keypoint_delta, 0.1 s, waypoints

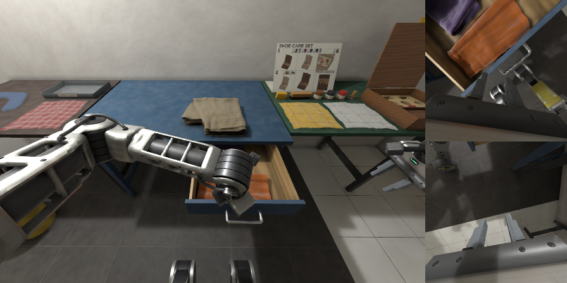R 512 383 217, 0 100 9, 0 -9 100, 40. L 51 415 178, 7 98 19, 55 12 -83, 37. Base. Head 0 45. Camera 1245, 0 71 71, 100 0 0

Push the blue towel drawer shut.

R499500500 L531516464479504510509491522 B500500500 E503495
